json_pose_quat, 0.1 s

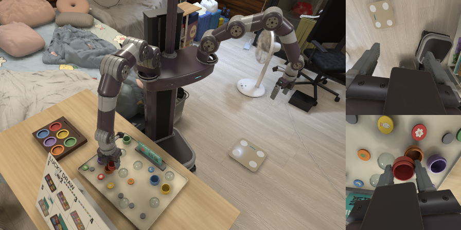R 338 -507 74, 1 0 -100, -72 -69 -1, 46. L 398 503 193, 0 0 -100, 0 -100 0, 94. Base. Camera 933 -576 1023, -58 37 -73, 48 87 7
{"right": {"position": [0.338, -0.507, 0.074], "rotation": [0.003, -0.920, 0.391, -0.004], "gripper": 0.046}, "left": {"position": [0.398, 0.503, 0.193], "rotation": [0.001, 1.000, 0.000, -0.001], "gripper": 0.094}, "base": [0.000, 0.000, 0.000]}

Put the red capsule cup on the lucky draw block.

{"right": {"position": [0.290, -0.531, 0.076], "rotation": [0.000, -0.894, 0.448, 0.000], "gripper": 0.036}, "left": {"rotation": [0.000, 1.000, 0.000, -0.001]}}
